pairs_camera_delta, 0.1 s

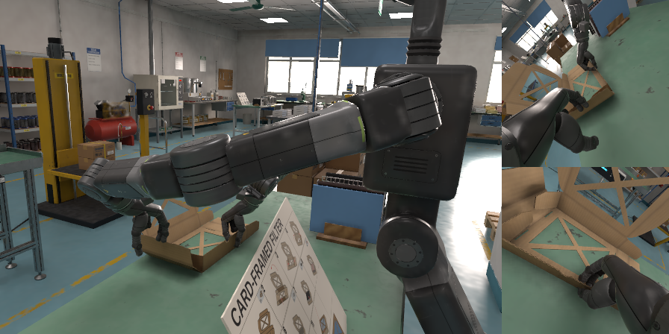R -51 237 1102, 5 100 6, -87 2 50, 0, tips 15 38 124, 26 48 123, 6 50 122, -10 43 56, -22 42 51. L -246 188 869, 0 96 29, -46 26 -85, 59, tips 15 -10 125, 23 -84 126, 6 -84 125, -10 -40 66, -21 -39 60. Base. Camera 502, 4 -97 -23

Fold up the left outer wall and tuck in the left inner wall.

R: position x=+3 y=+11 z=+1 rotation rx=-0.1 ry=+0.0 rz=-0.6 thumb thumb_x=+5 thumb_y=+36 thumb_z=-19 index index_x=-6 index_y=-11 index_z=-6 middle middle_x=-1 middle_y=-11 middle_z=-6 ring ring_x=+0 ring_y=+0 ring_z=+0 little little_x=+1 little_y=+0 little_z=+0 | L: position x=-1 y=+9 z=+3 grip=-1 thumb thumb_x=+0 thumb_y=+0 thumb_z=+0 index index_x=+0 index_y=+0 index_z=+0 middle middle_x=+0 middle_y=+0 middle_z=+0 ring ring_x=+0 ring_y=+0 ring_z=+0 little little_x=+0 little_y=+0 little_z=+1 | base forward=+0 left=+0 turn_left=+0.0
